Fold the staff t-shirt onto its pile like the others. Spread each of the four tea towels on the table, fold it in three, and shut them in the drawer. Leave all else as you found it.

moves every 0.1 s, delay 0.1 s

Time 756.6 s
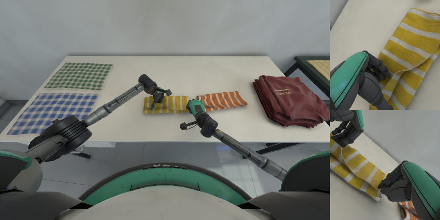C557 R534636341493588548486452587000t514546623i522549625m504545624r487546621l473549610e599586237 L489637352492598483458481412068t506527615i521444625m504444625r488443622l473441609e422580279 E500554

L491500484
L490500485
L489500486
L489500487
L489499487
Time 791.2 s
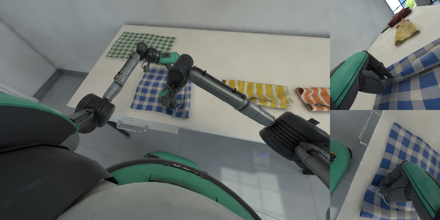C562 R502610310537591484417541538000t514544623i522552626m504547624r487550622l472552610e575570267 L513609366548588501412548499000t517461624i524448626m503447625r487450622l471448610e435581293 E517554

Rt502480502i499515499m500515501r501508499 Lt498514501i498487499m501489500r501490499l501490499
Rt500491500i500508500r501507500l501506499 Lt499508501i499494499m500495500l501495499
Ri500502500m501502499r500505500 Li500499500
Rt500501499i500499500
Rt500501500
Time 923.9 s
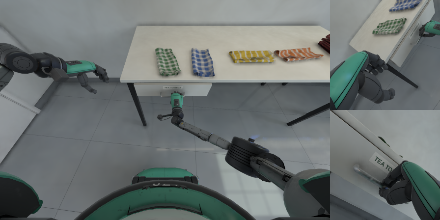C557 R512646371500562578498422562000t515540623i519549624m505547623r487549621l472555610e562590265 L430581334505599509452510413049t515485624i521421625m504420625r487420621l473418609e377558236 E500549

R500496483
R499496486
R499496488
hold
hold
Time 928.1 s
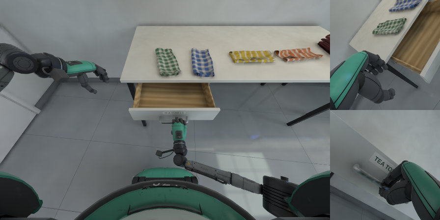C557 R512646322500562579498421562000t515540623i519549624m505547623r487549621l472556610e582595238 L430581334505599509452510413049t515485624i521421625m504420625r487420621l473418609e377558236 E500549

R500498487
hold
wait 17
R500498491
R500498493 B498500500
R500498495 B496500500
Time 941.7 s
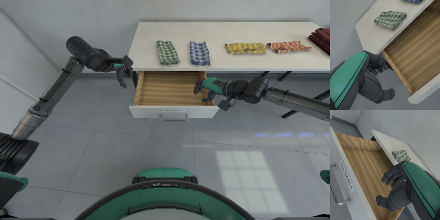C557 R542598337485597519436476573035t515522624i521571625m504571625r487572622l472574609e622542250 L457586347501600505485505401049t515485624i521421625m504420625r487420621l473418609e398573264 E500549

R514479518494484494500 L519505510499494500500
R511482517494484495500 L518505509499495500500
R509483516495485495500 L516504508499496500500
R507487512496489496500 L512502506500496500500
R504491508498492498500 L508501503
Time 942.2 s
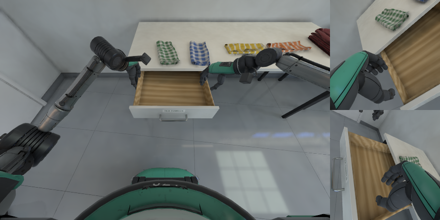C557 R548590345491599507419488557035t515522624i521571625m504571625r487572622l472574609e619541259 L466588351500600503494503400049t515485624i521421625m504420625r487420621l473418609e407575270 E500549

R502495504499496499500 L504500501500499500500
hold
L500500500
hold
hold
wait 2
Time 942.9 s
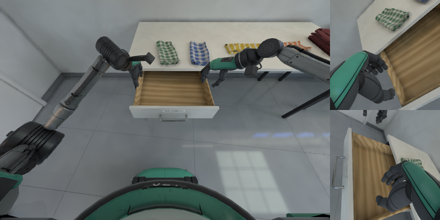C557 R549588347491599506416490554035t515522624i521571625m504571625r487572622l472574609e618541261 L467588352500600503495503400049t515485624i521421625m504420625r487420621l473418609e408575271 E500549

B504499500
B510498500
B517497500
B523496500
B529495500
B533494500
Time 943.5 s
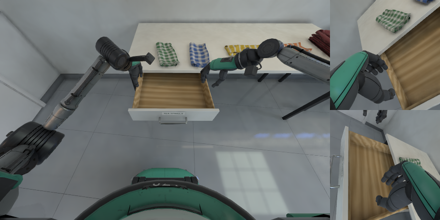C557 R549588347492599506417490554035t515522624i521571625m504571625r487572622l472574609e618541263 L467588352500600504495504400049t515485624i521421625m504420625r487420621l473418609e408575273 E500549

B536494500
B539493500
B541493499
B541493499
B539493500
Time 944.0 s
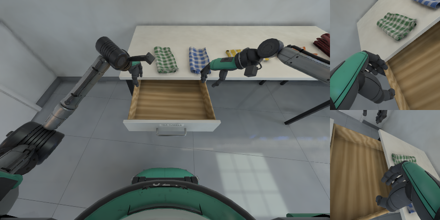C557 R549588347492599506417490554035t515522624i521571625m504571625r487572622l472574609e618541261 L467588352500600504495504400049t515485624i521421625m504420625r487420621l473418609e408575271 E500549

B537493500
B534494500
B530495500
B524496500
B518497500
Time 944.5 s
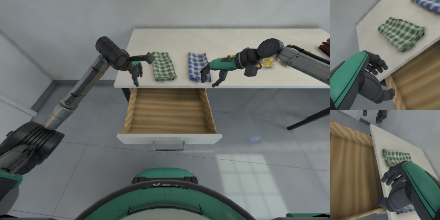C557 R549589347491599506417490554035t515522624i521571625m504571625r487572622l472574609e618541262 L467588351500600503495503400049t515485624i521421625m504420625r487420621l473418609e408575272 E500549

B512498500
hold
hold
hold
hold
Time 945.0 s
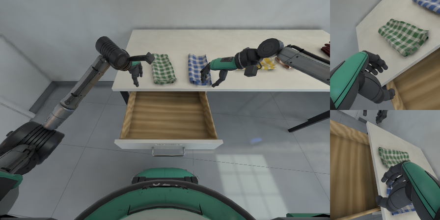C557 R549589347491599506417490554035t515522624i521571625m504571625r487572622l472574609e618541261 L467588352500600503495503400049t515485624i521421625m504420625r487420621l473418609e408575271 E500549

hold
hold
R500499500 L500499500
Re501502500 Le500502502
R500498499e501505501 L500498499e500506505
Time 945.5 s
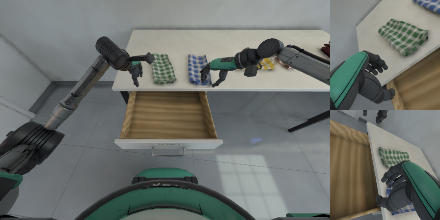C557 R549588347491599506417490554035t515522624i521571625m504571625r487572622l472574609e618541261 L467588352500600503495503400049t515485624i521421625m504420625r487420621l473418609e408575271 E500549

R500499500e502509501 L500499500e500510507
Re503511502 Le501512509
Re503513502 Le501514511
Re503515502 L500498500e501517513
R500498499e504517503 Le502518515
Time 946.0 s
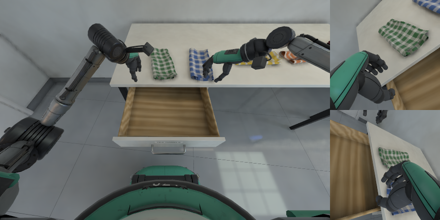C559 R549580343491599506417490554035t515522624i521571625m504571625r487572622l472574609e619539259 L467580348500600503495503400049t515485624i521421625m504420625r487420621l473418609e408574273 E500549

Re503518504 L500498500e502519516
Re503519504 Le503518517
Re503519505 Le503518517
R500499500e502519505 Le504517518
R500500500e502518505 L500499499e504516517
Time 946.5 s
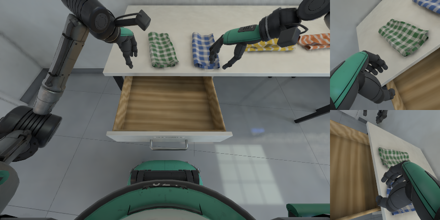C562 R549566337491599506417490554035t515522624i521571625m504571625r487572622l472574609e621534255 L467566342500600504495504400049t515485624i521421625m504420625r487420621l473418609e410569275 E500549

R500500500e501515505 L500500500e503514514
R500500500e501512504 L500500500e503511511
Re501509503 L500500500e502508508
L500501499e501505505
hold
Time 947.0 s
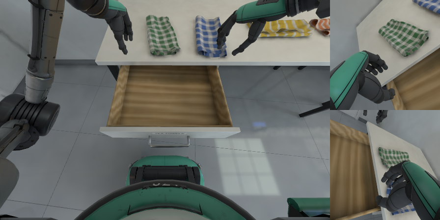C565 R549556333491599506417489554035t515522624i521571625m504571625r487572622l472574609e621531252 L467556338500600504495504400049t515485624i521421625m504420625r487420621l473418609e411564276 E500549

L500500500
hold
hold
hold
L503501503
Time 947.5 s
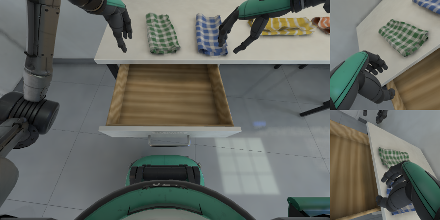C565 R549556333491599506417489554035t515522624i521571625m504571625r487572622l472574609e621530252 L467556338500600504495504400049t515485624i521421625m504420625r487420621l473418609e411564276 E500549

L507501508500499500500
L514501515500498500500
L519503522500497500500
L524505528500497500500
L526507532499497500500
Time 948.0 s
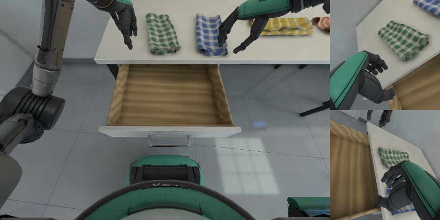C565 R549556333491599506417490554035t515522624i521571625m504571625r487572622l472574609e621530252 L472556343500600503497503400049t515485624i521421625m504420625r487420621l473418609e416562280 E500549

L527509533499496500500
L526511533500496500500
L524512533501496500500
L523513532501496500500e521486511
L522515532500496499500e518482511
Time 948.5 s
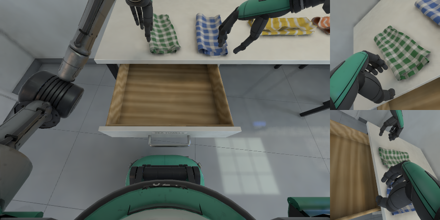C565 R549556333491599506417490554035t515522624i521571625m504571625r487572622l472574609e621530252 L486562362499600501504501400049t515485624i521421625m504420625r487420621l473418609e432556288 E500549

L520517532500495499500e520484510
L518519529500495499500
L515519525501496500500
L510514518
L506509511501498500500
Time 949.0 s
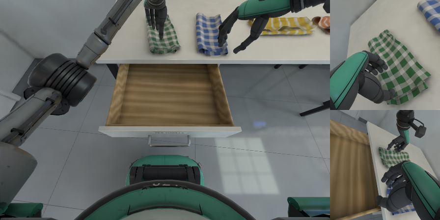C565 R549556333491599506417490554035t515522624i521571625m504571625r487572622l472574609e621530252 L494570375500600500511500401049t515485624i521421625m504420625r487420621l473418609e441550292 E500549

hold
hold
hold
E500498
E500483
E500461
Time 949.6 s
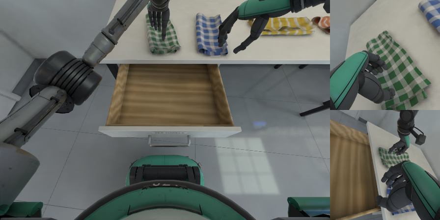C565 R549556333491599506417490554035t515522624i521571625m504571625r487572622l472574609e621530252 L496572378499600501512501401049t515485624i521421625m504420625r487420621l473418609e444550292 E500549

L500500500 E500445
E500448
hold
hold
hold
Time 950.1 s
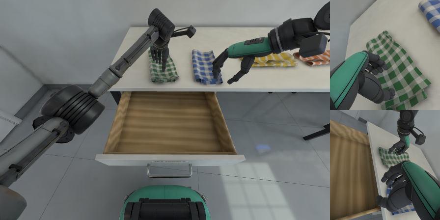C553 R549560329491599506416490554035t515522624i521571625m504571625r487572622l472574609e621534248 L496576374499600501512501401049t515485624i521421625m504420625r487420621l473418609e444553288 E500537

hold
hold
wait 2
L501507498
L502514495
L503519494
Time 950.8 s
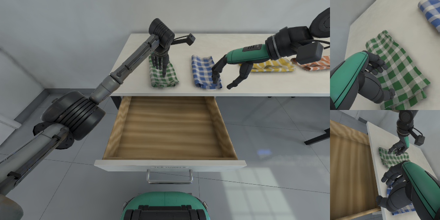C552 R549560329491599506416489554035t515522624i521571625m504571625r487572622l472574609e621534248 L496578373499600501512501401049t515485624i521421625m504420625r487420621l473418609e444554288 E500535

L503517495
L502511496
hold
hold
hold
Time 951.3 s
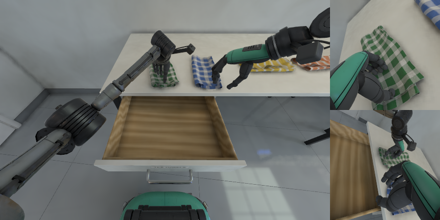C552 R549560329491599506416489554035t515522624i521571625m504571625r487572622l472574609e621534248 L497584371500600501512501401049t515485624i521421625m504420625r487420621l473418609e444558286 E500535

hold
L500503500
L500506500
L500509500
L500508500
hold
L500504499
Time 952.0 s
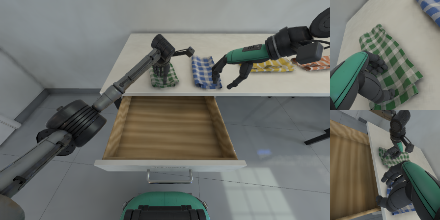C552 R549560329491599506416489554035t515522624i521571625m504571625r487572622l472574609e621534248 L497586372500600501512501401050t514486624i521421625m504420625r487420621l473418609e444560286 E500535

hold
hold
L497504500499502500500m500501500
L494504500500504500500t501501501
L489504500500507500500
L483504499500510500500
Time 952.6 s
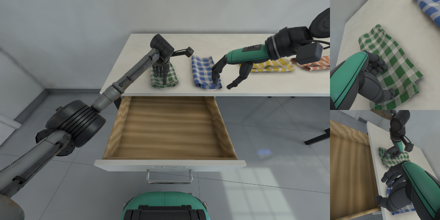C552 R549560329491599506416489554035t515522624i521571625m504571625r487572622l472574609e621535248 L496586372500600501509501400050t517486624i521421625m504421625r487420621l473418609e441560285 E500535

L479504499500513500500
L477504500500515500500
L477504500500516500500t497500500
L478504500500516500500
L479504500500516500500t496500499m500499500
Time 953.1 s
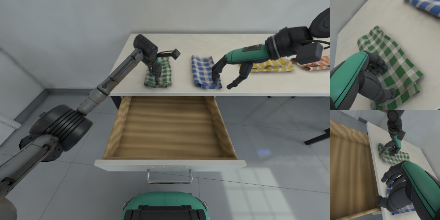C552 R549560329491599506416489554035t515522624i521571625m504571625r487572622l472574609e621535248 L488586372500600501487501401050t517486625i521421625m504421625r487420621l473418609e432562284 E500535

L480504500500516500500
L482504500500516500500e481499495
L483504499500516500500t497501500
L483504499500516500500
L484504500500516499500
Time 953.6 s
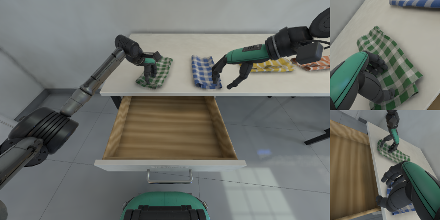C552 R549560329491599506416489554035t515522624i521571625m504571625r487572622l472574609e621534248 L479586371500600501461501408050t515485624i521421625m504420625r487420621l473418609e423562282 E500535

L485504500500516500500
L485504500500516500500
L486504499500517500500
L487504500499517500500
L490504500499516500500
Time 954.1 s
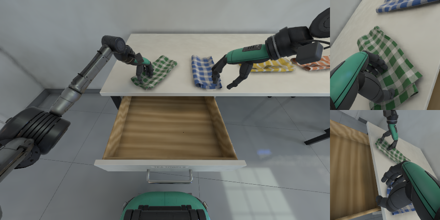C552 R549560329491599506416489554035t515522624i521571625m504571625r487572622l472574609e621535248 L472586371501600501437501423049t514485624i521421625m504420625r487420621l473418609e419561281 E500535

L492503500500516500500t499502501
L493503499500516500500m500501501
L494504499500516499500
L495504499500516499500t499503500
L495504499500517500500
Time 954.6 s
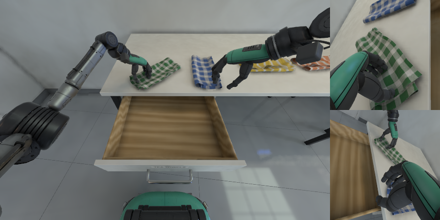C552 R549560329491599506416489554035t515522624i521571625m504571625r487572622l472574609e621535248 L469586371501600501416501445049t515485625i521421625m504421626r487420621l473418609e421557283 E500535

L496504499500517500500m501500500
L496504500500516500500
L497504499499516500500m501500499
L496504499499516500500
L497504499500516499500m500499500
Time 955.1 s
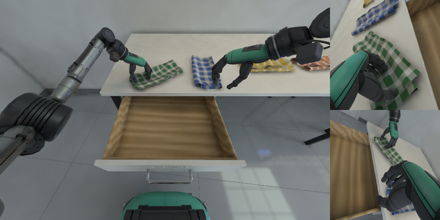C552 R549560329491599506416489554035t515522624i521571625m504571625r487572622l472574609e621535248 L468586370501600500404501471049t515486625i521421625m505421625r487420621l473418609e426551287 E500535

L497504500500516499500
L498504500500515500500
L498504500500513500500
L499504500500510500500m499500500
L499504500500506499500
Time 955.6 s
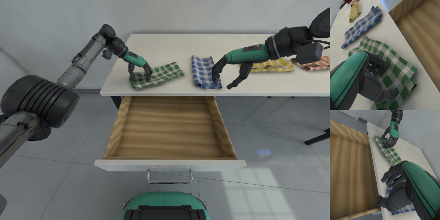C552 R549560329491599506416489554035t515522624i521571625m504571625r487572622l472574609e621535248 L467587370500600500400500493050t516486625i521421625m504421625r487420621l473418609e433544290 E500535

Lt497502500
hold
L499504500499501500500
hold
Lt497501499m501499500
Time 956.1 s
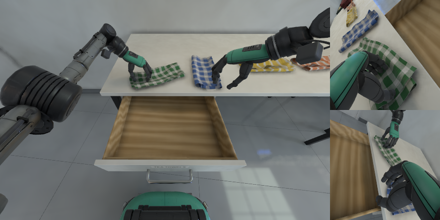C552 R549560329491599506416489554035t515522624i521571625m504571625r487572622l472574609e621535248 L467587370501600500400501498050t515486625i521421625m503421625r487420621l473418609e437540292 E500535

L499503500500500499500
hold
Lt498500500
L499503499
L499503498500502500500t499500501
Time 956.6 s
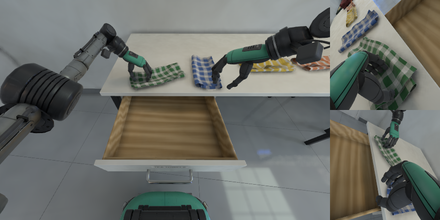C552 R549560329491599506416489554035t515522624i521571625m504571625r487572622l472574609e621534248 L467587370501600500400501499051t514487624i521421625m504421625r487420621l473418609e437540291 E500535

L499503496500504500500
L500503492500507500500
L499503488499509499500
L499503486499511499500t502500501m500499501
L499503485499512500500
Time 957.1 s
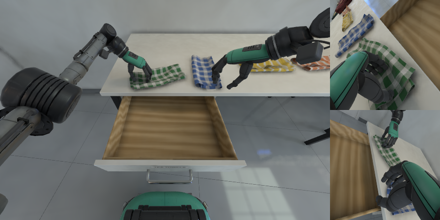C552 R549560329491599506416489554035t515522624i521571625m504571625r487572622l472574609e621534248 L467587367501600500400501509051t511487624i521421625m504421625r487420621l473418609e435542291 E500535

L500503485499511500500t504499500
L500503486499511499500t505498500
L499503489499508499500t505498500
L499503492499506500500t505498500m499499500
hold
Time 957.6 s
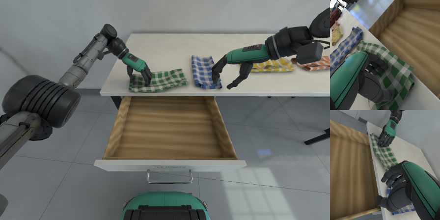C552 R549560329491599506416489554035t515522624i521571625m504571625r487572622l472574609e621534248 L467587361501600500403501525051t513487625i521421625m504420626r487420621l473418609e433545290 E500535

Lt504498500
hold
Lm501500500
R499500500t500497500i500504500m500503500r500503500l500503500 Lt501497500i500503500m501503500r500503500l500503500
R498500502t500493500i500508500m500508500r500508500l500508500 Lt500495500i500505500m501505500r500505500l500505500
R496500504500499500500 Lm500505500r500505500l500505500
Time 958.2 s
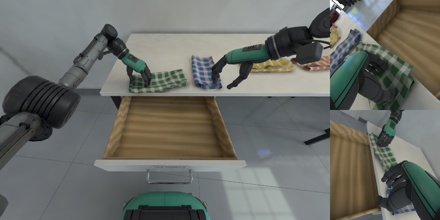C552 R549560329491599506416489554041t515519624i521575625m504575625r487575622l472578610e621535248 L467587360500600500404500528047t515485624i521423625m504423625r487423621l473421609e433545290 E500535

R493501508500498499500 Li500505500m500505500r500505500l500505500
R490502512499497499500 Lt500495500i500505500m500505500r500505500l500505500
R487502516499496499500 Li500505500m500505500r500505500l500505500
R485502518500495499500 Lt500495500i500505500m500505500r500505500l500505500
R484503518500495499500 Lt500494500i500505500m500505500r500505500l500505500
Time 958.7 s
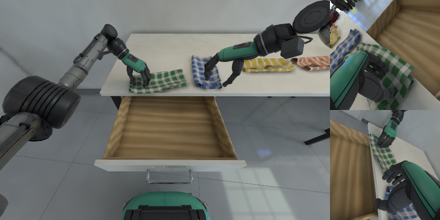C552 R544561334492600504414491550049t515515624i521579625m504579625r487579622l472582609e618536255 L467587360500600500404500528039t515483625i521430625m504429625r487430621l473428609e433545290 E500535

R484503518500496499500 Lt500494500i500505500m500505500r500505500l500505500
R485504518499496499500 Lt501493500i500505500m500506500r500505500l500505500
R485504518500495499500 L500504499500500499500t501493500i500505500m500506500r500505500l500505500
R485505518500495499500 Lt501492500i500505500m500506500r500505500l500505500
R485505518500495499500 Lt501496500i500505500m500506500r500505500l500505500
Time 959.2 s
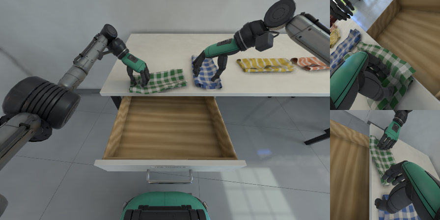C552 R536563344494600503409493542049t515515624i521579625m504579625r487580622l472582609e608539269 L467586360500600500404500528026t514479625i521438626m504438626r487439621l472437609e432546290 E500535

R485505518500496499500 L500504500t501497499i500506500m500506500r500505500l500505500
R485505518500496499500 Li500506500m500506500r500505500l500505500
R485506517499495498500 Li500506499m500506499r500505500l500505500
R485506517499495498500e479496517 Li500507499m500507499r500505500l500505500
R486506517500495499500 Li500506500m500506500r500505500l500505500
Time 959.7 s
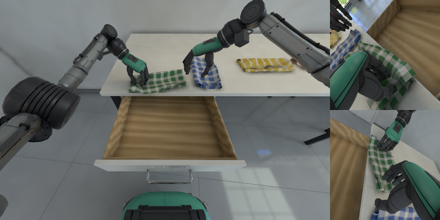C552 R529566352496600501406496535049t515515624i521579625m504579625r487580622l472582609e599539277 L467587360501600500404501528018t515478624i521445625m504445626r487445622l472444609e432546290 E500535

R486505518500495499500 Lm500506500r500505500l500505500
R486507517500494499500 Li500505499m500506500r500505500l500505500
R485507518500494499500 Lt501489498i499505498m500503498
R485509517500494499500 Lt502475494i499511496m501506497
R485509517500494499500 Lt503464487i498516492m501508495
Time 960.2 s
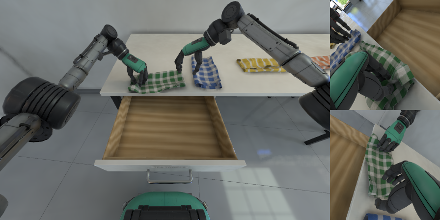C552 R521570361498600500403498524049t515515624i521579625m504579625r487580622l472582609e584538286 L467587360501600500404501528002t516470623i521453624m504452624r487453622l472451609e432546290 E500535

R486510517501494499500 Lt503468487i498517492m501509496
R487510516501494499500 Lt503469487i497518491m501509496
R488509515500494499500 Lt503469486i497519490m502509496
R489508513500495499500 Lt503468485
R492506509 Lt503468485
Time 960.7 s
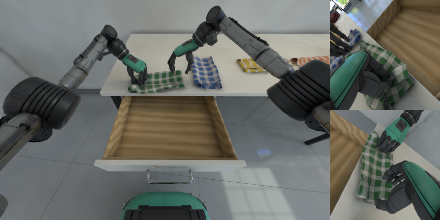C552 R514575369499600499401499514049t515515624i521579625m504579625r487580622l472582609e567536291 L467587360501600500404501528000t516465623i522452625m503455624r487453622l472451609e432546290 E500535

R495504505501498500500
hold
R500500501
hold
hold
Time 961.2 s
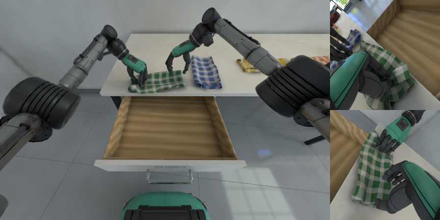C552 R513576370499600500401499512049t515515624i521579625m504579625r487580622l472582609e564535292 L467587360501600500404501528000t516465623i522452625m503455624r487453622l472451609e432546290 E500535

L500500499500499500500
L500498499500498500500
L500494500500496500500
L501489500500495500500
L502485499500495500500
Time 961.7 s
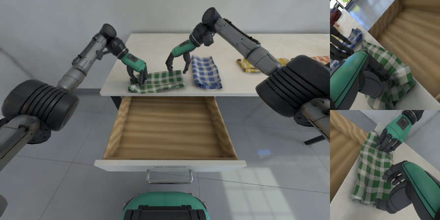C552 R513576370499600500401499512049t515515624i521579625m504579625r487580622l472582609e564535292 L467585360501600500403501524000t516464623i522451625m503455625r487453622l472451609e431547289 E500535

L502485499500494500500
L501486500499494500500
L501487500499495500500
L501489500500496500500e494497499
L501493499
